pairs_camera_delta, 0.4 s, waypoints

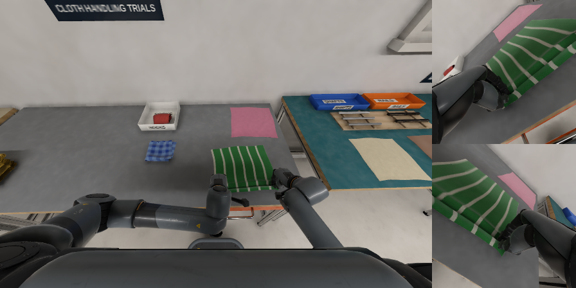R 270 185 663, 0 62 78, -7 -78 62, 0, tips 16 40 124, 24 51 125, 6 54 125, -13 47 121. L 23 205 649, -1 61 79, 1 79 -61, 0, tips 17 -46 121, 25 -59 125, 6 -51 122, -13 -51 121. Base. Head 0 52. Camera 1461, 0 -62 -79

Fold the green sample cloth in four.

R: position x=+1 y=-20 z=-27 rotation rx=+0.6 ry=+0.1 rz=+0.0 grip=+1 thumb thumb_x=+6 thumb_y=+39 thumb_z=-21 index index_x=-2 index_y=-22 index_z=-11 middle middle_x=+0 middle_y=-12 middle_z=-6 ring ring_x=+0 ring_y=+0 ring_z=+0 | L: position x=+0 y=-22 z=-27 rotation rx=+0.2 ry=-0.2 rz=+0.1 grip=+1 thumb thumb_x=+4 thumb_y=-27 thumb_z=-15 index index_x=-2 index_y=+23 index_z=-10 middle middle_x=+0 middle_y=+6 middle_z=-2 ring ring_x=+0 ring_y=+1 ring_z=+0 | base forward=+0 left=+0 turn_left=+0.0 | head pan=+0.1 tilt=+0.0
